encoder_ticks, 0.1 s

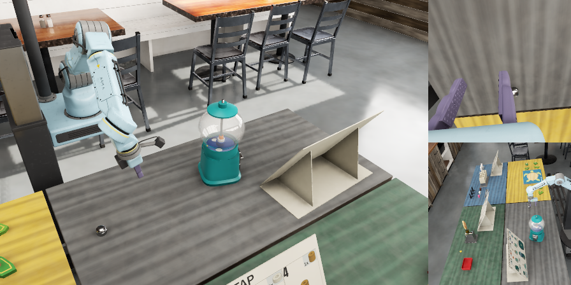R joints 87 48 -11 75 -136 -72 -90, 66 -616 167, 22 1 -97, 4 -100 0, 49. Torso joints 519. Base. Camera -202 -1424 879, 45 68 -58, 84 -53 3
3041,2593,1919,2905,505,1228,1022,49,519,0,0,2048

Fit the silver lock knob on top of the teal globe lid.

3066,2639,1905,2862,461,1223,918,49,519,0,0,2048
